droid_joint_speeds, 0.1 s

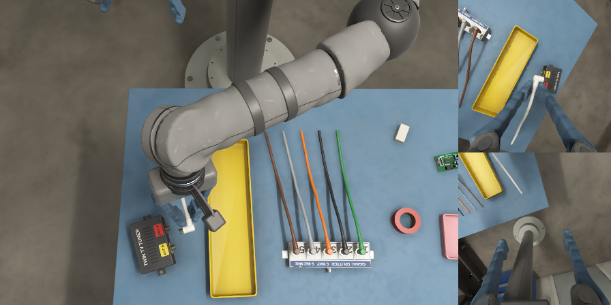R joints 97 37 -76 121 -122 128 -146, 400 -115 289, 0 0 -100, 11 -99 0, 124. L joints 89 11 -88 60 -137 97 -121, 726 61 177, 31 3 -95, 60 -78 17, 9. Camera 776 158 910, -25 -7 -97, -28 96 0

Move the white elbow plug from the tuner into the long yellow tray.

[0.00, 0.00, 0.00, 0.00, 0.00, 0.00, 0.00, 0.00, 0.16, 0.22, -0.05, -0.18, 0.27, -0.01, -0.84, 1.00]
